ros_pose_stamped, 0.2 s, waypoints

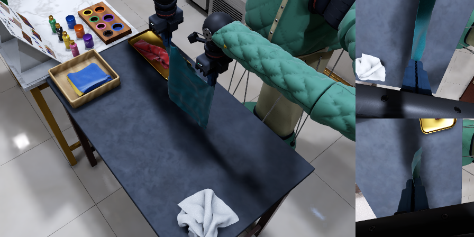R 562 -77 320, 0 0 -100, -99 -13 0, 2. L 530 157 320, 0 0 -100, -99 -11 0, 1. Base. Camera 992 712 1104, -30 -50 -81, -86 51 0
right_pose: {position: {x: 0.5620, y: -0.0771, z: 0.3199}, orientation: {x: 0.751, y: -0.661, z: -0.002, w: 0.000}}
right_gripper: {position: 0.0025}
left_pose: {position: {x: 0.5300, y: 0.1574, z: 0.3196}, orientation: {x: -0.744, y: 0.668, z: 0.000, w: 0.001}}
left_gripper: {position: 0.0013}
base: {forward: 0.0000, left: 0.0000, turn_left: 0.000}

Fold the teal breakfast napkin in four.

right_pose: {position: {x: 0.5553, y: -0.0811, z: 0.3194}, orientation: {x: 0.747, y: -0.665, z: -0.001, w: -0.001}}
right_gripper: {position: 0.0057}
left_pose: {position: {x: 0.5269, y: 0.1547, z: 0.3192}, orientation: {x: -0.747, y: 0.665, z: 0.000, w: 0.001}}
left_gripper: {position: 0.0000}
base: {forward: 0.0000, left: 0.0000, turn_left: -0.001}
